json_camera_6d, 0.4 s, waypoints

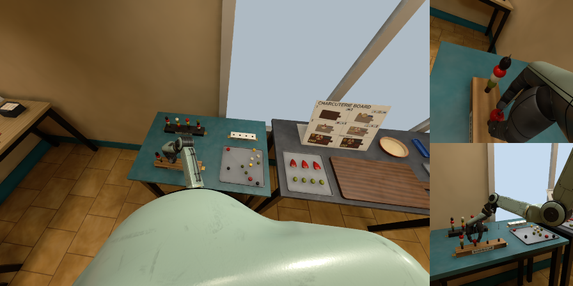R -275 102 965, -8 65 76, -80 -50 34, 13, tips 20 34 149, 21 76 151, 8 54 76, -13 51 67. Base. Camera 927, 0 -56 -83
{"arm": {"position": [-0.275, 0.102, 0.965], "rotation": [-0.593, 0.578, -0.560, -0.801, -0.495, 0.337], "gripper": 0.013, "thumb": [0.020, 0.034, 0.149], "index": [0.021, 0.076, 0.151], "middle": [0.008, 0.054, 0.076], "ring": [-0.013, 0.051, 0.067]}, "base": [0.000, 0.000, 0.000]}

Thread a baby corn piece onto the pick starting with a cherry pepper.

{"arm": {"position": [-0.272, 0.072, 0.923], "rotation": [-0.593, 0.578, -0.560, -0.801, -0.495, 0.337], "gripper": 0.017, "thumb": [0.019, 0.031, 0.149], "index": [0.020, 0.082, 0.150], "middle": [0.008, 0.050, 0.084], "ring": [-0.013, 0.050, 0.075]}, "base": [0.000, 0.000, 0.000]}
